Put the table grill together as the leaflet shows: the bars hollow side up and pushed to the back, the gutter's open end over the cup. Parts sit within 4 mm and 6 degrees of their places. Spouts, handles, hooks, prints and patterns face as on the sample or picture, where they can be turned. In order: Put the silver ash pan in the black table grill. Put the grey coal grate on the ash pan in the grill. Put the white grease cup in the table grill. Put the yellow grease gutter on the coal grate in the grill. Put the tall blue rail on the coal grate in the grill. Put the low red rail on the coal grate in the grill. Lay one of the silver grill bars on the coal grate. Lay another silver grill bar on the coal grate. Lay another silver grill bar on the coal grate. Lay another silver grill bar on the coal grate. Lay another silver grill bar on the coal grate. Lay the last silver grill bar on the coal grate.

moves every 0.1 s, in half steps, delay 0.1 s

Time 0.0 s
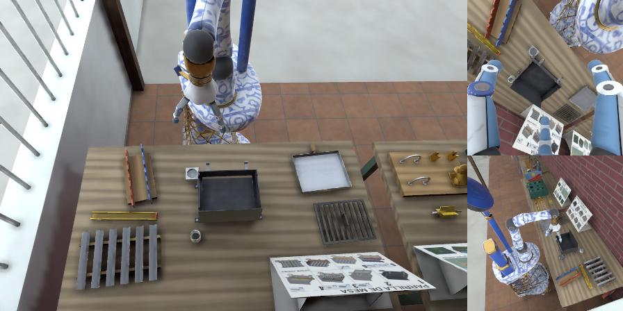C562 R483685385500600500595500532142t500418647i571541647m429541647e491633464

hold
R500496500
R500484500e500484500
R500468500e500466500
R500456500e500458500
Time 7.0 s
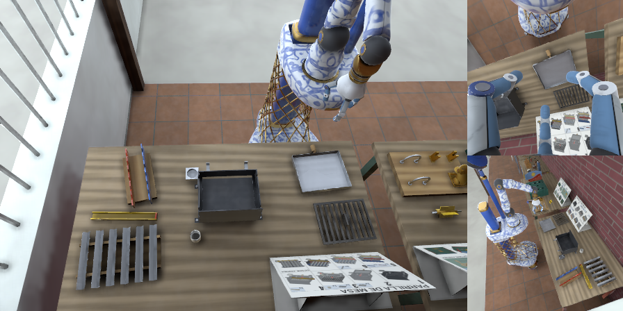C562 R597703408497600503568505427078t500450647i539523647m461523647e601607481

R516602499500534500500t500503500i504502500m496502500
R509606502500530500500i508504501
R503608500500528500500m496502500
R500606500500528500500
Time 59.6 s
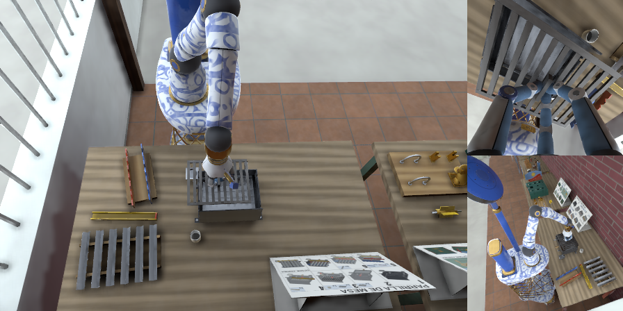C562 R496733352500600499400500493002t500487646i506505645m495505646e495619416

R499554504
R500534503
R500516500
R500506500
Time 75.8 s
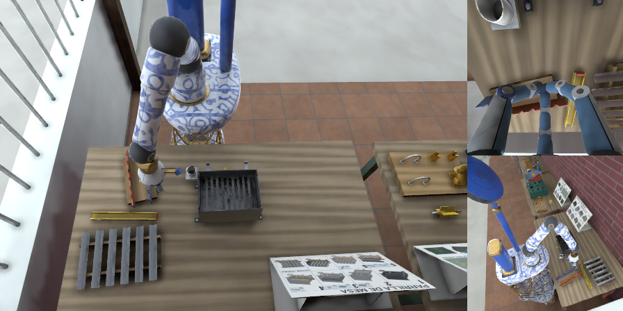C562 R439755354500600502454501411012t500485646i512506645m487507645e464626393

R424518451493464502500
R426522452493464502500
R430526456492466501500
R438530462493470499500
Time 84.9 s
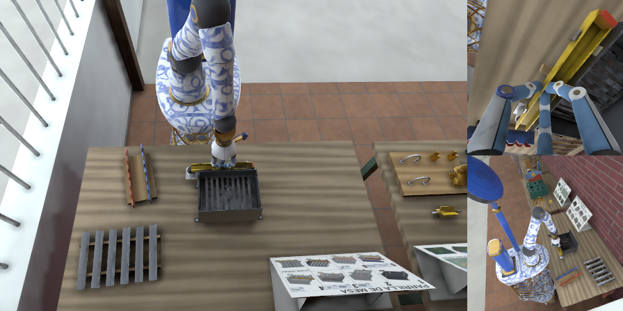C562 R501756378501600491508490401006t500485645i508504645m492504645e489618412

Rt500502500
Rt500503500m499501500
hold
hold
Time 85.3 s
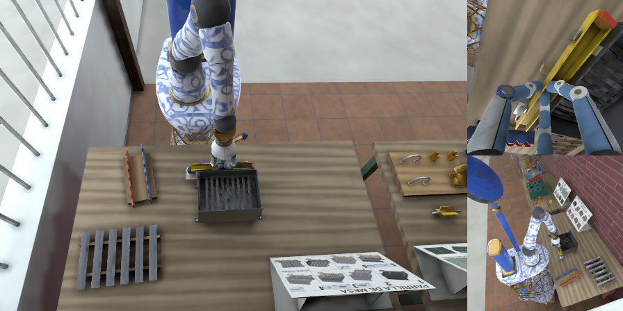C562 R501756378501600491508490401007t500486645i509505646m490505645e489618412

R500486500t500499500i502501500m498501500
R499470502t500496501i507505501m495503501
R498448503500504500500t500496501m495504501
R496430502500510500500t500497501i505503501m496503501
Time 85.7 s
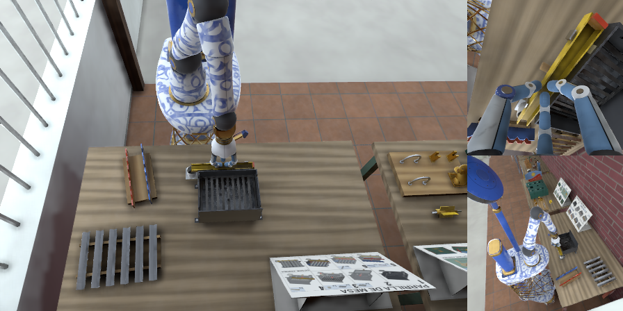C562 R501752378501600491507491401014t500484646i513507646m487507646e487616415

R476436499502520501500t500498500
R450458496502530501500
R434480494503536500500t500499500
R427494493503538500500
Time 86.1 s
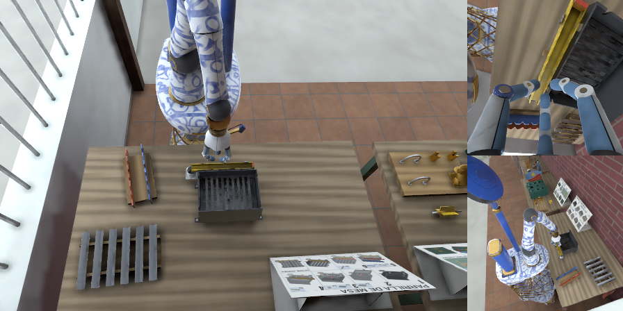C562 R493740378500600491490491401021t500482646i516509647m484509646e480611426

R424502494504538501500
R425508495504538501500
R424510494502538501500
R422512493502536501500
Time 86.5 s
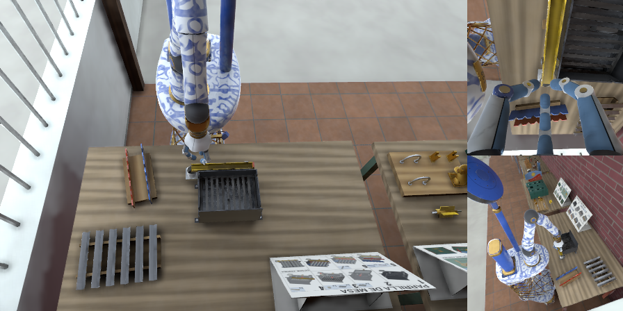C562 R477741377499600494461494408021t500481646i516509647m484509647e475610425

R421514494503536500500e494508475
R421514494503538500500
R421514494503538500500
R421516494503538500500
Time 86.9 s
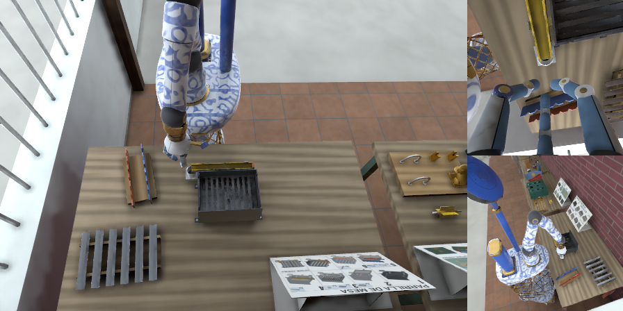C562 R460744376498600497437496422021t500481646i516509647m484509647e473612420

R421518494500538500500
R422520495500536500500
R422522495501536498500
R424524494501536498500
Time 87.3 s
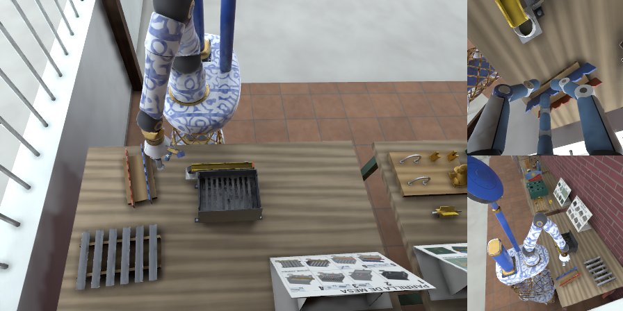C562 R442748375499600498418498443021t500481646i516509647m484509647e467615411

R431528494501534498500
R437532496501532498500
R451536498500526500500
R468536498500518500500
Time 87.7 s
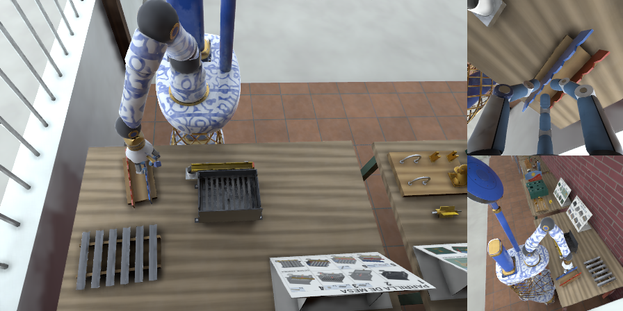C562 R428754374501600500406501466021t500481646i516509647m484509647e459621401

R483528499500512500500
R494518501
R500508500
R500504500
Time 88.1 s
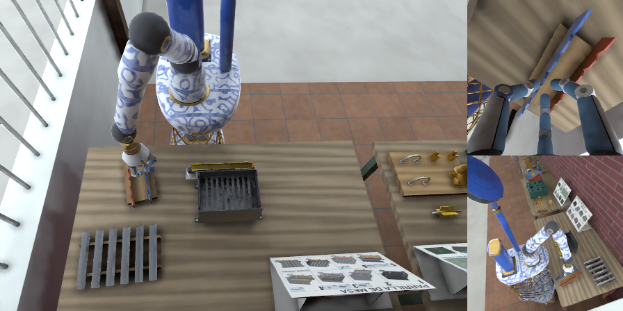C562 R424760374501600500404501473021t500481646i516509647m484509647e454625396

hold
hold
hold
R502508501
R500520503499500502500
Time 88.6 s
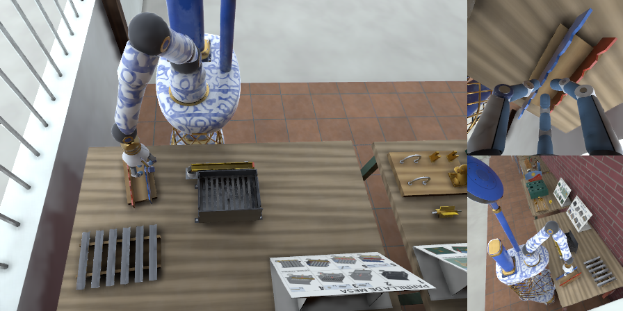C562 R424760374501600500404501472021t500481646i516509647m484509647e454625396

R499528502
R499530502
R500524500
R500516500
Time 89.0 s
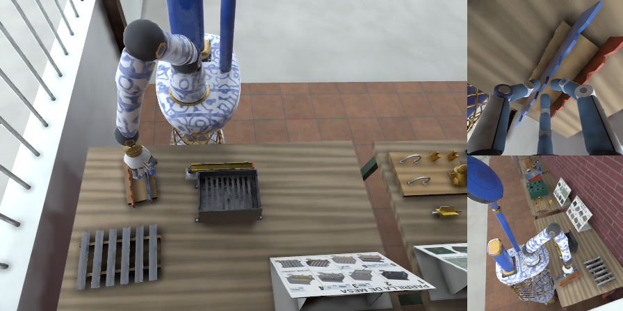C562 R424766374500600499404500473021t500481646i516509647m484509647e450629393

hold
hold
hold
Rt500505500i496498500m504498500
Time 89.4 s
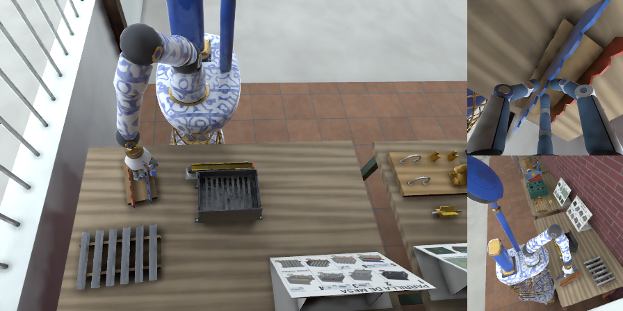C562 R424768374500600499404500472021t500481646i516509647m484509647e448630392

hold
Rt500505500i495498500m504497500
Rt500505500i495497500m504497500
R500500500t500505500i495497500m504497500
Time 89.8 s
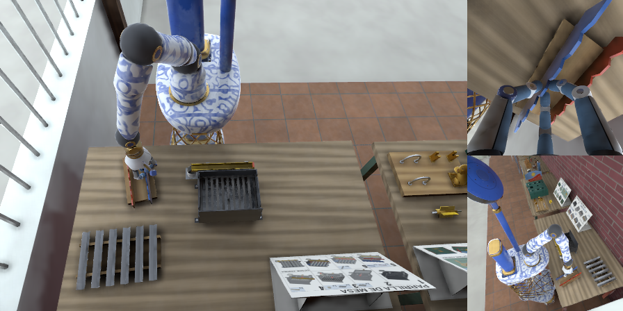C562 R424768374500600499404500472011t500486647i512507647m488507647e448630392

Rt500501500i495497500m505497500
Rt500499499i495497499m500500499
Rt500507497i493495496m507496496
Rt500517492i484490489m516490489
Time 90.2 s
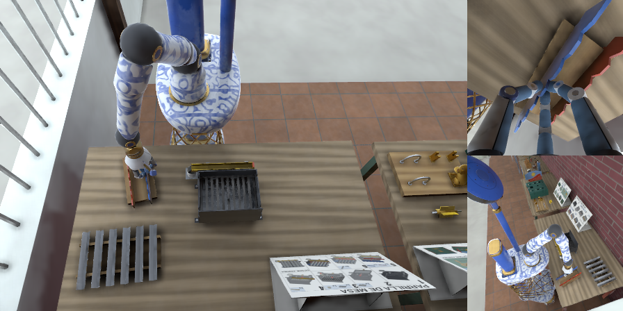C562 R424768374500600499404500472006t500487647i508505647m491505647e448630392

Rt500523487i475485479m525485480
Rt500523485i474484477m525484479
Rt500523486
hold
Ri476483478
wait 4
R500496500
hold
hold
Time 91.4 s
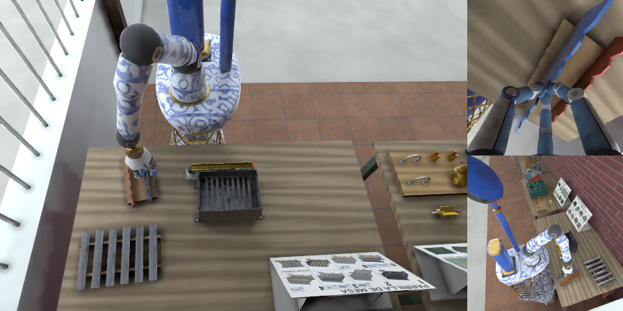C562 R424768374500600499404500472000t500490646i505505646m494505645e448630392

hold
R498484499
R498468499
R500446500500496500500
R503422500499490502500t500523485i476483479m523484481
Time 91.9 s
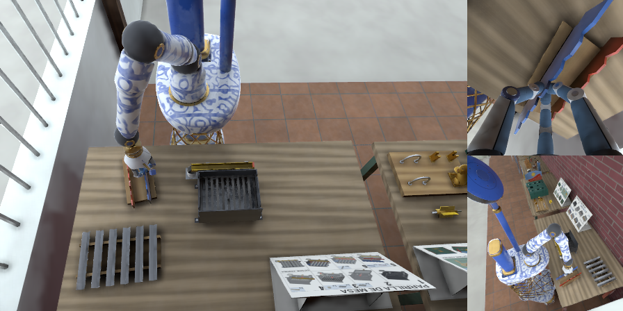C562 R424765374500600499404500473000t500490646i505505646m494505645e450628393

R516408495500480503500
R533410487500472503500
R554430473500466503500
R571450467499464502500
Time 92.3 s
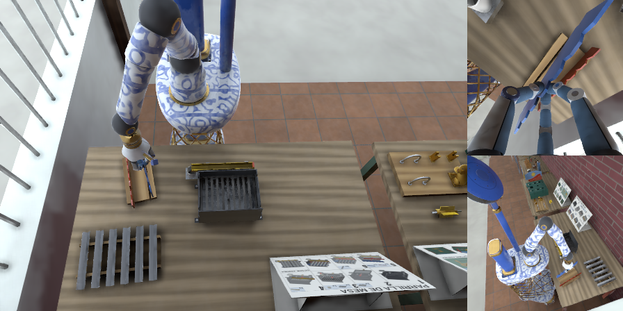C562 R428747372499600498409498460000t500490646i505505646m494505645e461618406

R582466463499462502500t500523486i475484478m525485479
R585474462500462500500
R589480460500462500500
R589482460499464502500
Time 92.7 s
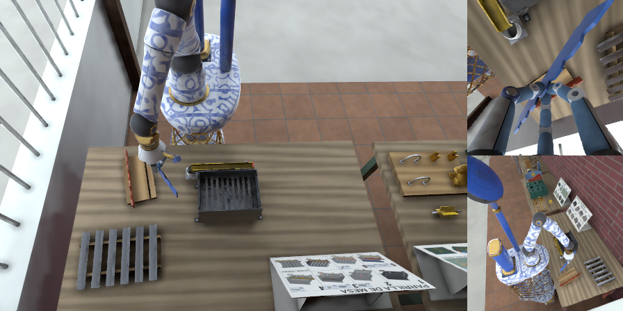C562 R445739364498600497424497435000t500490646i505505646m494505645e469614413

R590484459499462502500
R590484459497462500500
R589486460497464500500
R592486460497462500500
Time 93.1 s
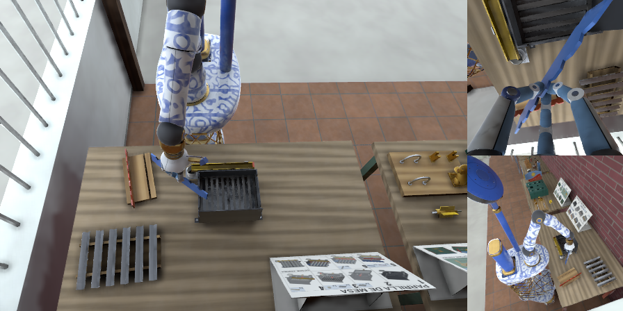C562 R464736355497600496445495417000t500490646i505505646m494505645e475615413

R592486460498462499500
R589488460498464499500
R589490460496462499500
R585496462496462499500
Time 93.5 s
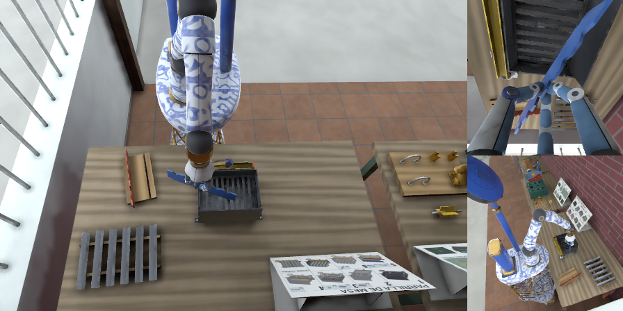C562 R484733346498600494471494405000t500490646i505505646m494505645e482617410

R577502466498466499500
R570508468498470499500
R554518476498474499500
R537524485497480498500
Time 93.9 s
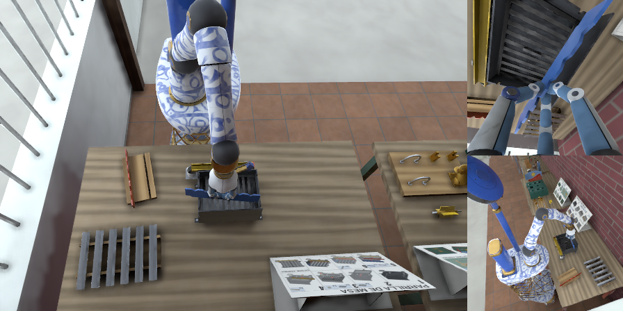C562 R502734338499600492497492400000t500490646i505505646m494505645e488622405

R517522491497490498500
R505516496498496499500
R500508500
hold
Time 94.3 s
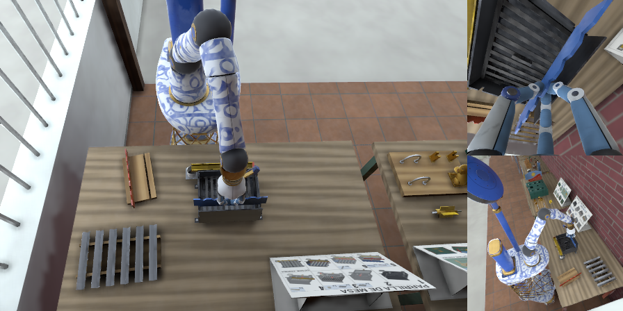C562 R507739336501600491507491401000t500490646i505505646m494505645e490625401

hold
hold
hold
R499506494501500498500
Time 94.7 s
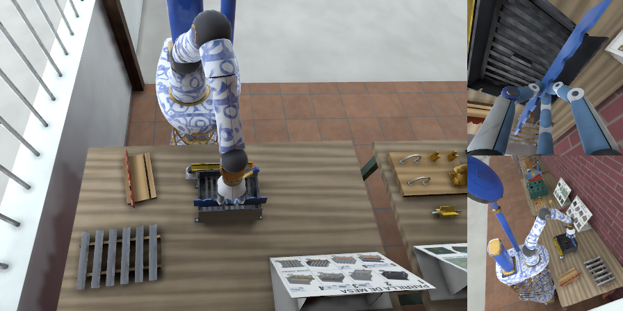C562 R507740336501600491507491401000t500490646i505505646m494505645e490625401

R499516489
R497526490
R498528496
R500522500
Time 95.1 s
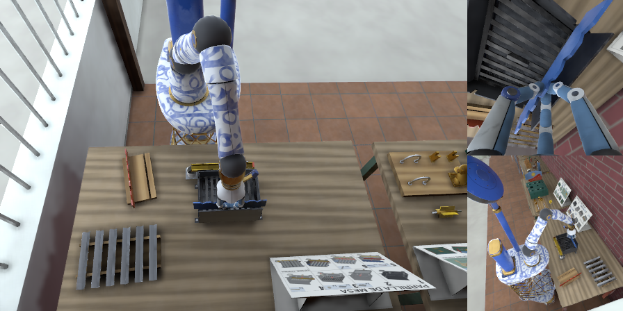C562 R507744334502600492507492401000t500490646i505505646m494505645e490628398

R500516500
R500508500
R500506500501500498500
R500506500
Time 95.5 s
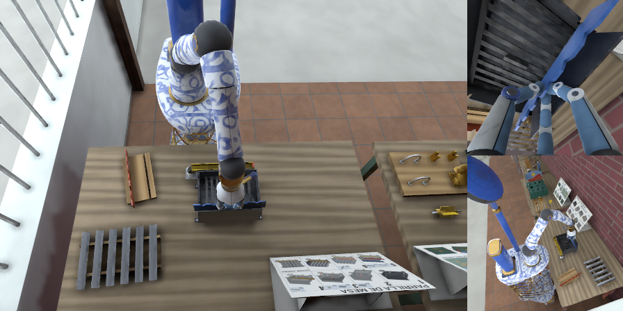C562 R507746334502600491507491401000t500490646i505505645m494505645e491629396

hold
R500508500t500517490i481487485m519488486
Rt500506497i493495496m507496496
Rt500499500i501500500m499500500
Rt500499500i501500500m499501500
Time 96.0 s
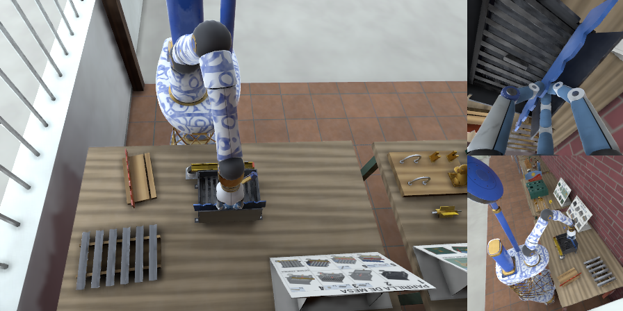C562 R507746334503600492506491401001t500490646i506505646m494505645e490629396

Rt500499500i501501500m499501500
Rt500499500i502501500m498501500
Rt500499499
Rt500499499i502501499m498502499
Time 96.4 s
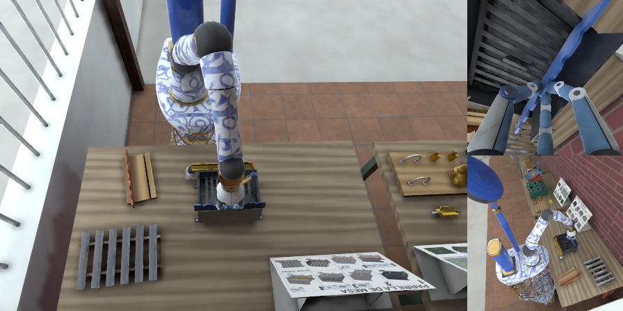C562 R507747334502600491506491401005t500487647i507506646m493506645e491629396

Rm497502500
Ri502502500
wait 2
Ri502502501m497502501
Ri503502501
Rm496502501
hold
Rm496503501
R498492496t500495501i510505502m490505502
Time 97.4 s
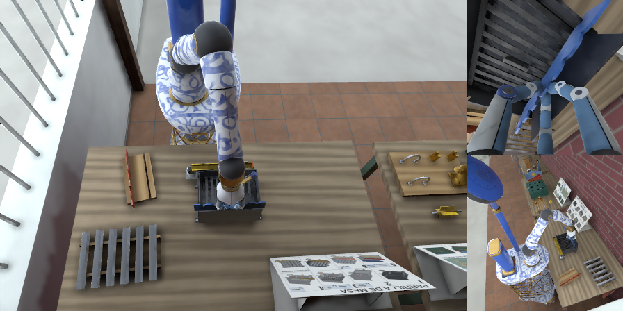C562 R507748334502600491506491401007t500486646i508507645m492506645e491629396

R497480498i512505502m488506502
R494464498502498501500i512505501m488506502
R489452501502494501500i509505501m491506502
R473458509502486501500e480474522
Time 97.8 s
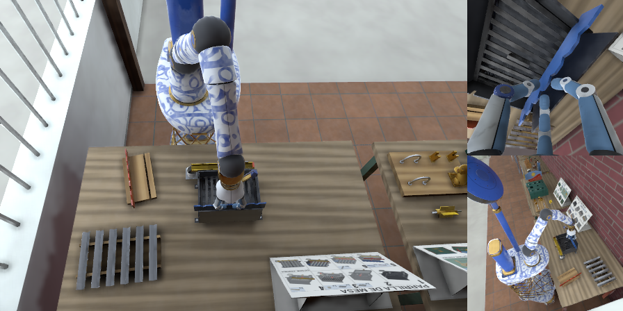C562 R506742334502600491508491401025t500482647i519511646m481510646e490627398

R447480519503474500500i498499500m502500500e468476515
R433500524503466500500i495498500m505497500
R430510524502464501500i495497500
R429512526502462501500m503498500
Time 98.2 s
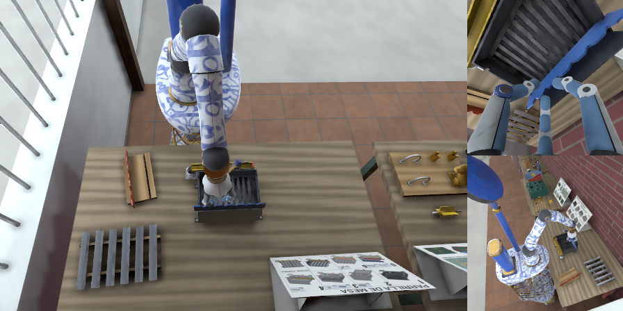C562 R495739338504600493528492404026t500481647i519511647m481511647e483622401

R429512526502462501500i498499500
R430514524502464501500
R430514524502464501500
R430514524503462502500
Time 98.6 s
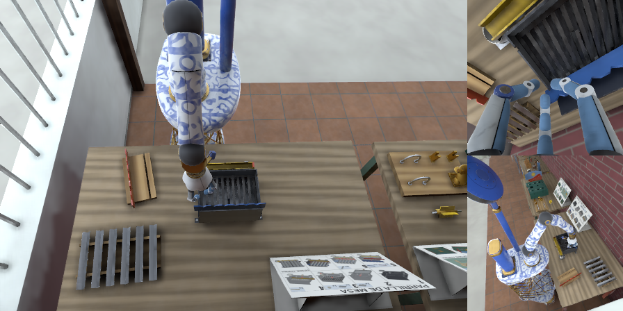C562 R479742344505600495554493416022t500481647i517509647m483510647e473620402

R430516524503462502500
R430516524500464503500
R429516526500464503500
R430514524502464501500
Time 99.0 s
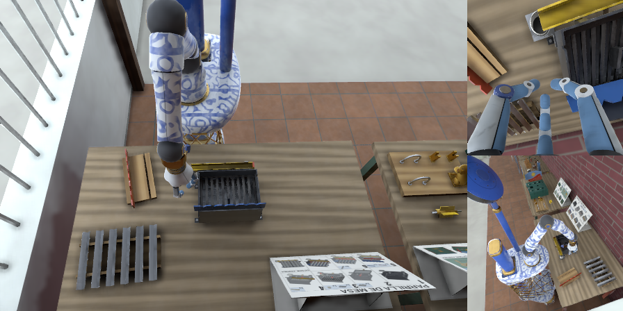C562 R464746350504600497575495434022t500481647i516509647m483510647e464620402

R430516524502464501500
R430516524500462503500
R430514524500462503500
R430514524500464503500
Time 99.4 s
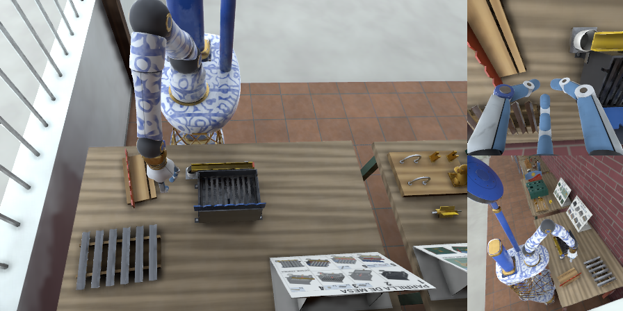C562 R449749355503600499591496458022t500481647i516509647m483510647e454620402

R429516526500464503500
R432518526500464503500
R432518526500464503500
R432518526499462502500
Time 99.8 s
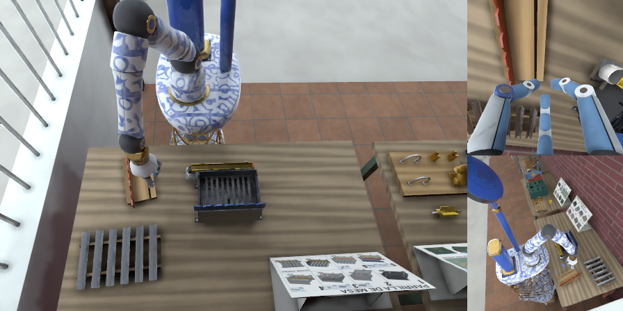C562 R433753361502600500599498485022t500481647i516509647m483510647e444622403

R430520524499462502500
R432522523499464504500
R437524522499468504500
R447524519499474502500
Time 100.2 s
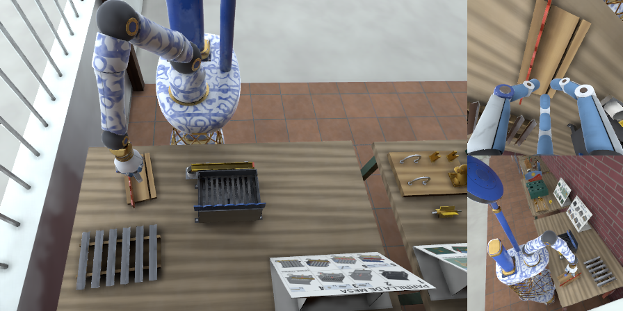C562 R418758366501600500599499513022t500481647i516509647m483510647e434625405

R456526517499478502500
R473524509499484502500
R489518504
R496512502
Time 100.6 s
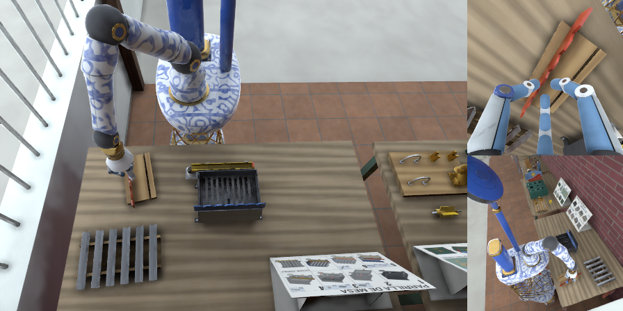C562 R410763369500600499596500527022t500481647i516509647m483510647e426629405

hold
hold
R500500500
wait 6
R502500501
hold
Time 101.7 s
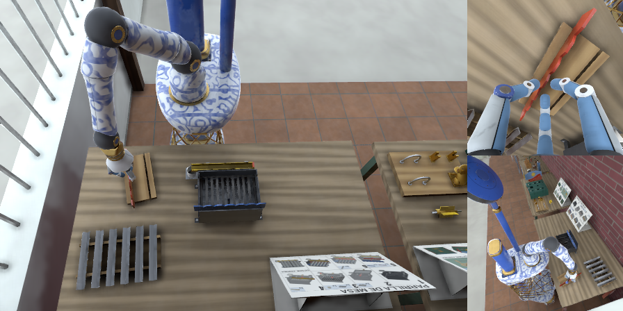C562 R410764369500600499596500527022t500481647i516509647m483510647e425630404

R500500500
hold
R500502500
R503510500502498501500
R503518500
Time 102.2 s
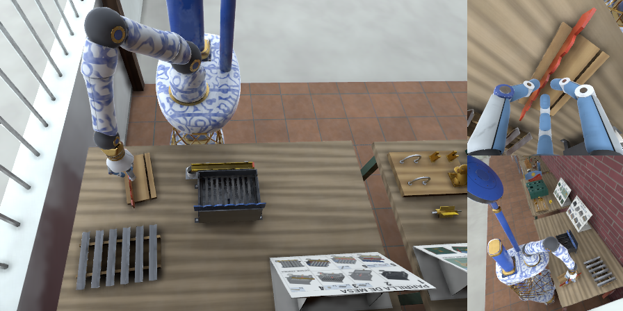C562 R410765370500600499596500527022t500481647i516509647m483510647e425630404

R503526500
R503530500
R503524500
R500514500
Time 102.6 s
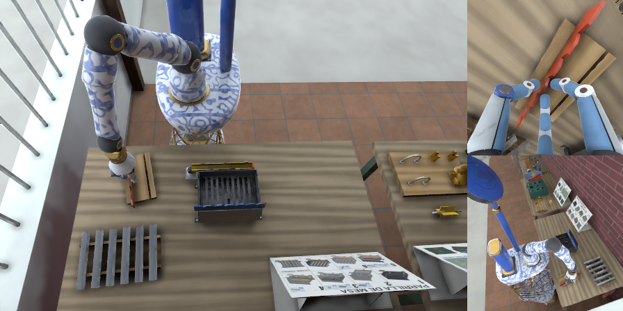C562 R411770369500600500596500528022t500481647i516509647m483510647e424634400

R499506502
hold
hold
Rt500503500i497498500m503498500
Rt500506500i495497500m505497500
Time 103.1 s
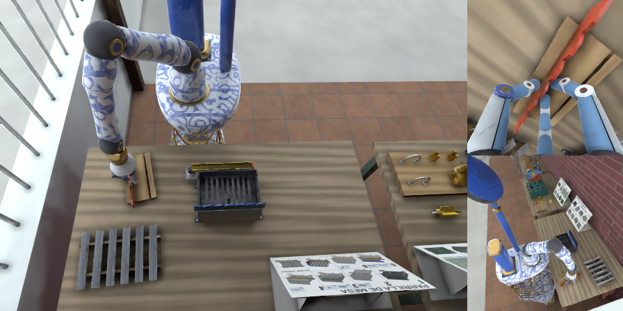C562 R411772369500600500596500528022t500481647i516509647m483510647e424635399

Ri495497500m505497500
Rt500506500i495497500m506497500
Rt500506500i495497500m506497500
Rt500501499i495497499m506497499
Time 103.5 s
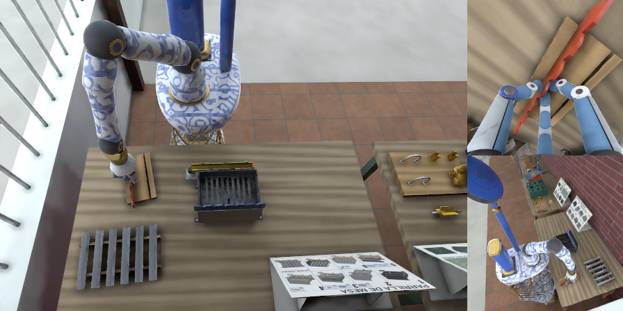C562 R411772369499600500596501528010t500487647i511506647m488507647e424635399

Ri494497499m502499499
Rt500502499i495497499m502498499
Rt500513495i489493493m511492493
Rt500521489i480487484m521487484
